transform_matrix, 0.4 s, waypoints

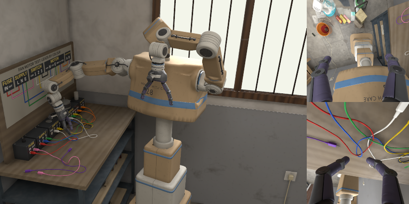R 201 -550 89, -16 30 -94, -88 -48 -1, 40, tips 0 -28 146, 0 28 147. L 275 69 452, 0 0 -100, 0 -100 0, 126, tips 0 75 146, 0 -74 147. Base. Camera 1457 619 981, -83 -40 -38, -44 90 3
right matrix: 0.457 -0.875 -0.158 0.201 -0.823 -0.484 0.298 -0.550 -0.338 -0.006 -0.941 0.089; gripper: 0.040; thumb: 0.000 -0.028 0.146; index: 0.000 0.028 0.147
left matrix: 1.000 0.001 -0.002 0.275 0.001 -1.000 0.002 0.069 -0.002 -0.002 -1.000 0.452; gripper: 0.126; thumb: 0.000 0.075 0.146; index: 0.000 -0.074 0.147
base: 0.000 0.000 0.000

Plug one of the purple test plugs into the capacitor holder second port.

right matrix: 0.803 -0.533 -0.266 0.232 -0.504 -0.846 0.174 -0.530 -0.318 -0.006 -0.948 0.089; thumb: 0.000 -0.029 0.146; index: 0.000 0.029 0.147
left matrix: 1.000 0.001 -0.003 0.275 0.001 -1.000 0.002 0.069 -0.003 -0.002 -1.000 0.452
